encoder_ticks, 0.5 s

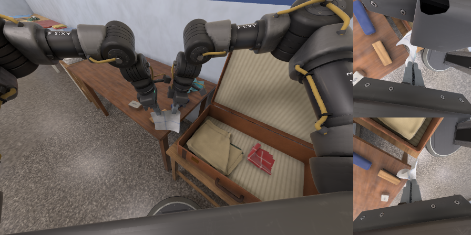R joints 113 14 -103 102 -64 20 92, 501 -33 333, 0 23 -97, -100 0 0, 2. L joints 111 15 -101 102 -67 19 91, 500 38 332, 0 -23 -97, -100 1 0, 3. Torso joints 678. Base. Head -6 49. Camera 128 -7 711, 66 -7 -75, -10 -100 0
3331,2209,872,3209,1321,2276,3099,2,3311,2220,904,3212,1288,2264,3084,3,678,0,0,2048,1983,2603

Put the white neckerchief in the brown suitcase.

3331,2208,872,3209,1321,2275,3100,0,3311,2221,904,3213,1288,2263,3084,0,678,-1,0,1843,1983,2603
